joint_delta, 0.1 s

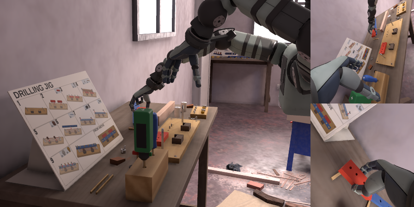R joints 108 10 47 63 35 -6 -37, 679 -100 74, 0 0 -100, 98 18 0, 34, tips 12 16 104, 20 63 105, 5 63 105, -9 36 47. L joints 166 73 51 114 76 -26 -74, 413 323 285, -1 0 -100, -86 51 1, 81, tips 13 10 103, 18 -89 104, 3 -89 105, -11 -90 102. Torso joints 713. Base. Camera 251 1181 432, 26 -94 -23, -96 -27 0

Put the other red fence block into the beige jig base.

R510507503523506510508485t502525493i499486497m500488496r500500500 L501501501502501500501500 B500500500
